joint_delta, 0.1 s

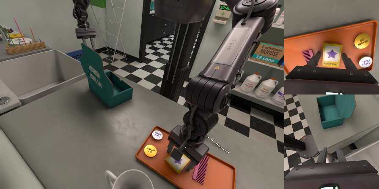R joints 90 70 -117 93 -43 28 36, 476 -292 150, 9 57 -82, 99 -15 0, 30. L joints 69 43 -105 40 -58 12 92, 534 473 17, 0 0 -100, 0 -100 0, 72. Torso joints 932. Base. Camera 817 527 475, -57 -54 -62, -74 67 9

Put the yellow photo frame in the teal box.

L500499500499499501500479 B500500500
